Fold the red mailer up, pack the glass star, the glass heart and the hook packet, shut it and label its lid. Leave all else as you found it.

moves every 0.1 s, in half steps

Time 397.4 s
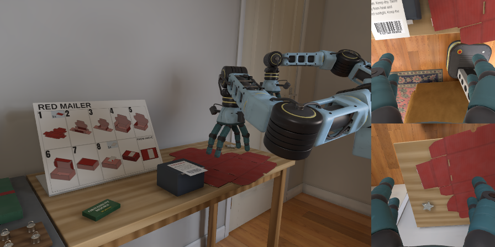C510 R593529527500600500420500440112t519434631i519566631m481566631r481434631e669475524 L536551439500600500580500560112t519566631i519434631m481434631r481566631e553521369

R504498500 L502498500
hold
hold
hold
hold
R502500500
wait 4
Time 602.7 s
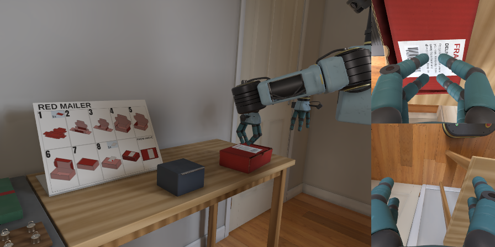C510 R648553564500600500435500424112t519434631i519566631m481567631r481434631e724489565 L571565519495600504423494564011t519514630i519487630m481487630r481512630e550511444

L500536498t500489496i500515494m500514494r500485494
L502530498t500489496i500515493m500515493r500485493
L500518498t500495497i500508496m500508496r500492496
Lt500505501i500494501m500496501r500504500
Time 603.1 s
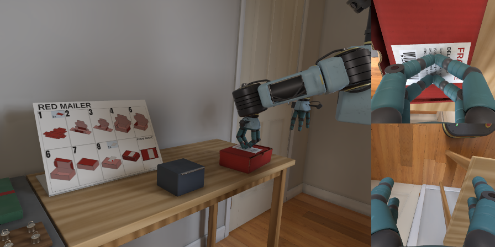C510 R648553564500600500435500424112t519434631i519566631m481567631r481434631e724489565 L570569519495600504424493564000t519507628i519496627m481494628r481505628e550513444

L500506498t500520503i500475504m500477503r500524503
Lt500511503i500485504m500487504r500514503
Lt500523502i500474503m500475503r500524502
Lt500512501i500482502m500484502r500511501
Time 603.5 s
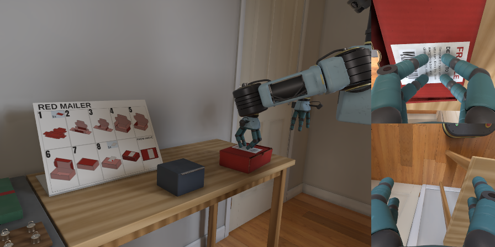C510 R648553564500600500435500424112t519434631i519566631m481567631r481434631e724489565 L570569520495600505424493564018t519519630i519486629m481485629r481519630e550513444

L500510496500500500500t500524500i500468501m500469501r500523500
L502510494t500524499i500456498m500456498r500524500
Lt500519500i500452496m500452496r500521500
L502506494t500499500i500467497m500468497r500503500
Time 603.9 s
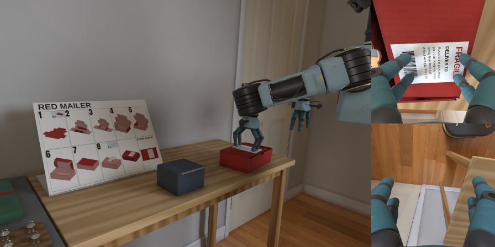C510 R648553564500600500435500424112t519434631i519566631m481567631r481434631e724489565 L570569520495600505424493564070t519546631i519460630m481460630r481542631e550513444

L502486496500500500500t500503501i500471493m500472493r500507500
L502462496t500503500i500487496m500492498
L502460496498500498500i500508503m500508503
Li500518506m500517506
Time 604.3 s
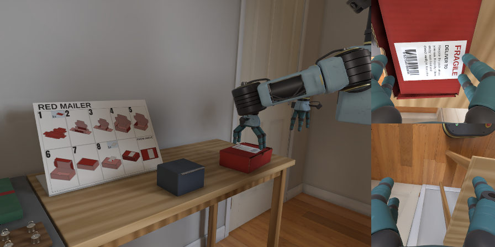C510 R647553565500600500435500424112t519434631i519566631m481567631r481434631e724489565 L570566520495600504423494564107t519551631i519427625m481430625r481550631e550511444

L502490496i500519506m500516505
Li500512503m500510503
Lm500505501
hold
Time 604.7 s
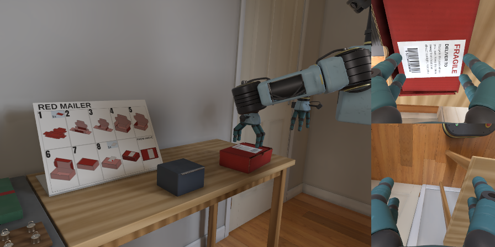C510 R648553564500600500435500424112t519434631i519566631m481567631r481434631e724489565 L571564519496600503423495564089t519552631i519447631m481447631r481552631e550511444

hold
hold
R500498496
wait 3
L495458488t500502500i500498500m500498500r500502500
L488420475t500505500i500496500m500496500r500505500
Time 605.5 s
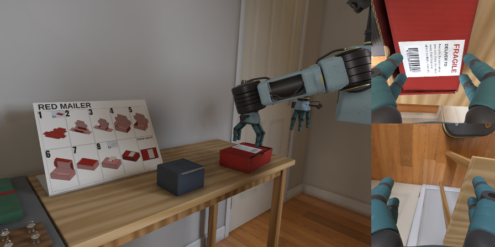C510 R647553564500600500435500424112t519434631i519566631m481567631r481434631e724489565 L570562519496600503424495564090t519553631i519447631m481447631r481553631e550511444

R500498496 L467414444
L449440412t500505500i500495500m500495500r500506500
L433468387i500496500
R500498496502500498500 L426482378t500504500i500495500m500495500r500505500e470478372
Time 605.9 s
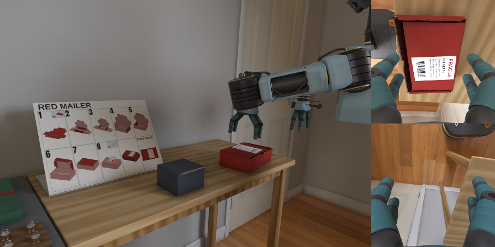C510 R647553564500600500435499424112t519434631i519566631m481567631r481434631e724489565 L562552506496600504424494564101t519559631i519442631m481442631r481559631e544506433

L426488374t500503500
L426488374t500505500i500495500m500495500r500504500
R500500500500500500500 L426488374t500503500
L426488374t500504500i500495500m500495500r500504500
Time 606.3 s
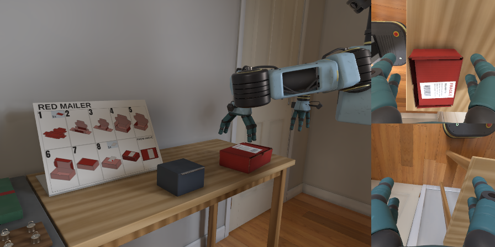C510 R647553564500600500435500424112t519434631i519566631m481567631r481434631e723489565 L550550486496600505424494564111t519564631i519436631m481437631r481563631e542502410

L426488374i500497500m500497500
L430488379
R502498498 L451490412
L474496450
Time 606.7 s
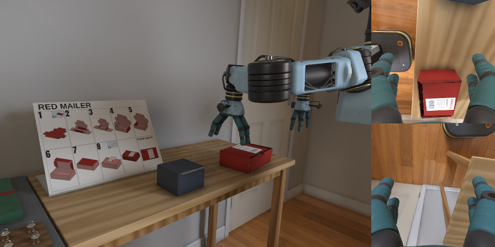C510 R647553564500600500435500424112t519434631i519566631m481567631r481434631e723489565 L540548468496600504424494564112t519566631i519434631m481434631r481566631e547498390

hold
hold
hold
hold
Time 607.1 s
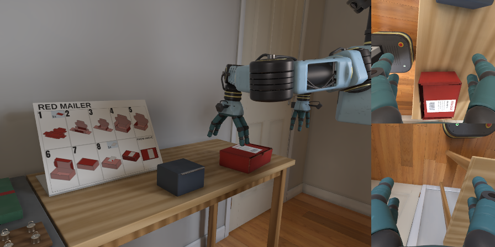C510 R647553564500600500435500424112t519434631i519566631m481567631r481434631e723489565 L539548467496600504424495564112t519566631i519434631m481434631r481566631e547497389

L502498498
hold
L502498500
hold
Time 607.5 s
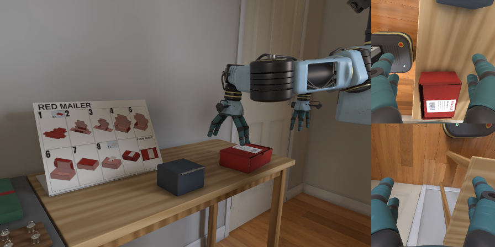C510 R647553564500600500435500424112t519434631i519566631m481567631r481434631e723489565 L539548467496600503424495564112t519566631i519434631m481434631r481566631e547497389

L502498500
hold
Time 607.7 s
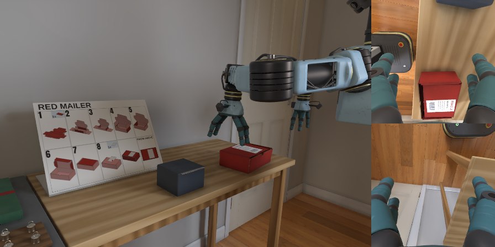C510 R647553564500600500435500424112t519434631i519566631m481567631r481434631e723489565 L539548467496600503423495564112t519566631i519434631m481434631r481566631e547497389

hold
hold
hold
hold
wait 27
done
